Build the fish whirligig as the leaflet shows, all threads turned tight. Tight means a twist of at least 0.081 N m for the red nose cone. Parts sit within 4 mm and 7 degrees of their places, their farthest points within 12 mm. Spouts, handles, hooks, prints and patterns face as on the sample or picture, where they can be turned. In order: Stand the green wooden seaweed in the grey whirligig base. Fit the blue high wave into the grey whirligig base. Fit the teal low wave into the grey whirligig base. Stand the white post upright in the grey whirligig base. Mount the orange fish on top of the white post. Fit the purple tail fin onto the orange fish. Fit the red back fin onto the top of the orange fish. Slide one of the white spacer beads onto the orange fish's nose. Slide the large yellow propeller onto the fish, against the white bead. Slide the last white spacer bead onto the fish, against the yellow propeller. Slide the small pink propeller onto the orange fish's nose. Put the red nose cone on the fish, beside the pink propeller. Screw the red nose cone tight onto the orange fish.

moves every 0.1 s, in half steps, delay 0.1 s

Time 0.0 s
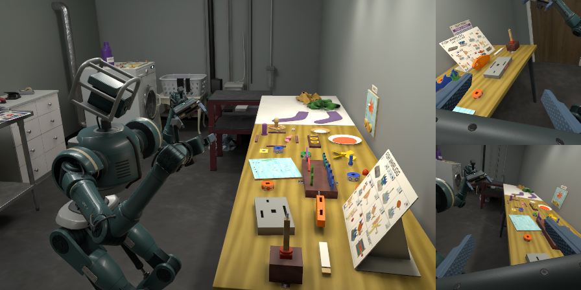C519 R476605539525513596590460482110e414654494 L468618664539528412413543476110e423671730

hold
B503500504
B512501516
B524503531
B535505545
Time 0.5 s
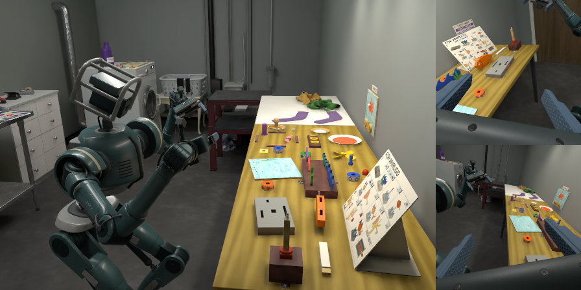C519 R482605542522513597590460485110e418654495 L469618666542528414414544473110e422671730

B543507556
B549508564
B552508569
B552508569
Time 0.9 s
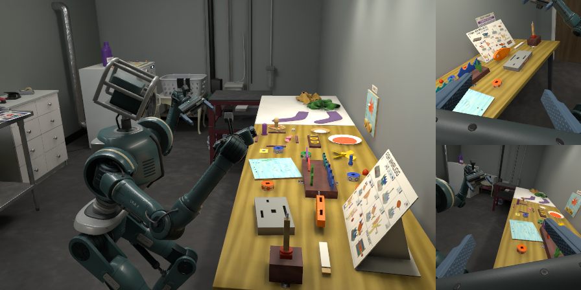C519 R513605558504513599592460501110e455654499 L479618677556528422420543458110e420671733

B550508567
B545507560
B538506550
B528504538
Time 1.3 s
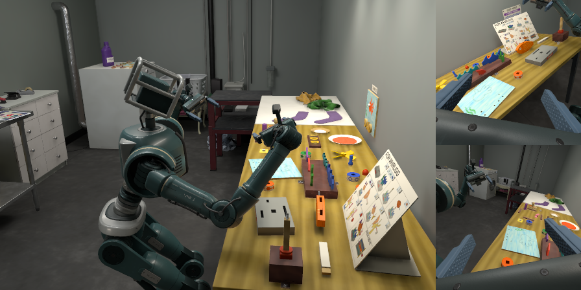C519 R543605581485513598590460519110e499654513 L486618692570528435430543443110e417671735

B517502524
hold
hold
hold
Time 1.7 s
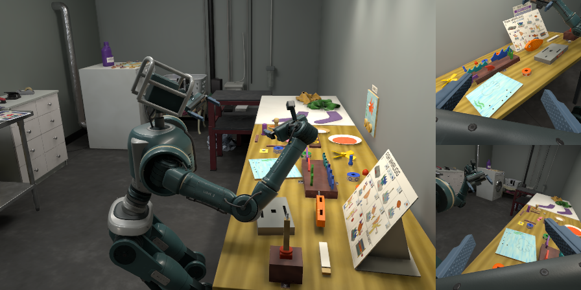C519 R550605589479513597588460525110e515654521 L487618697574528439434543439110e416671735

hold
hold
hold
R507506505496502501460 L500494500
R513514510493506504460 L500488500
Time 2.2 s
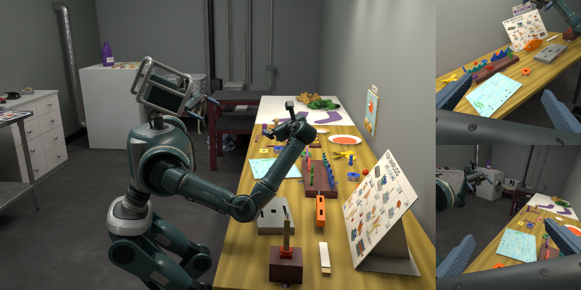C519 R550605589479513597588460524110e514654521 L486618696574528439434543439110e416671735

R522524518487510506460 L500478500
R533536524481514508460 L500468500
R541542531475516510460 L500462500
R546548534472518510460 L499456498
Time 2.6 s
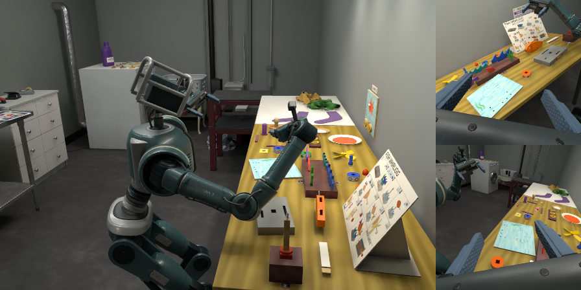C519 R555610593485522596592466522077e515652521 L487613696574528439434543439110e418667738

R549552535471520511464 L499458498
R549552535471522511500 L500466500
R549552535471522511500 L500476500
R549552535471520511500 L500484500
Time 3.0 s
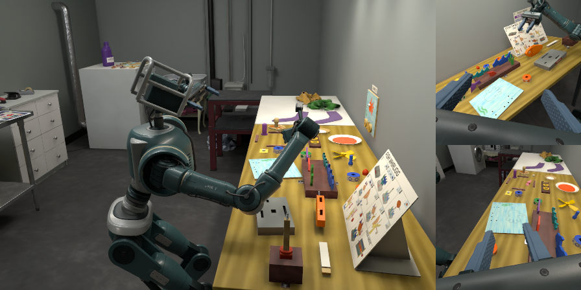C519 R565621601496542591597479514040e517647525 L487605696574529439433543439110e421659742

R551550533471520511500
R550550532471522511500
R547550531471522511500
R547550531471520511500
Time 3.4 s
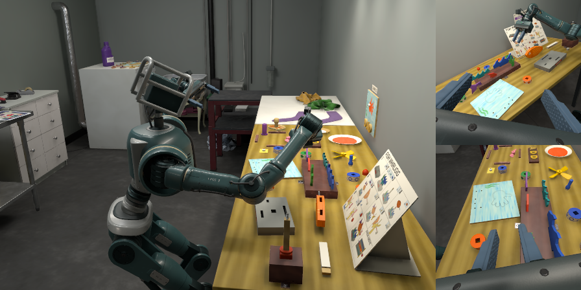C519 R576633608504561579599490502032e521641533 L487603696574528439434543439110e422657743

R545550530472520510500
R540550527474518509500
R531546521479514507500
R523540515487510506500
